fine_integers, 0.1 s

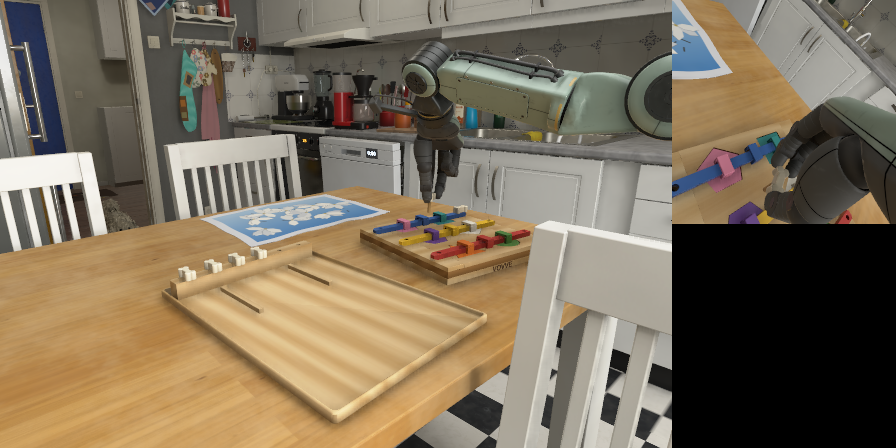R 519 -277 122, 1 1 -100, -10 -99 -1, 26, tips 19 33 148, 31 79 150, 8 79 150, -13 51 67. Camera 376 633 321, 34 -90 -28, -94 -35 -2
51886,-27733,12212,-31305,1638,-160,2640,1873,3341,14828,3084,7907,15038,826,7874,14980,-1349,5139,6704

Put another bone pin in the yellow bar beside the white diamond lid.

47778,-31098,12156,-31032,4834,-35,1175,1945,4246,14628,2985,7316,14903,790,7522,14840,-1346,5099,6727
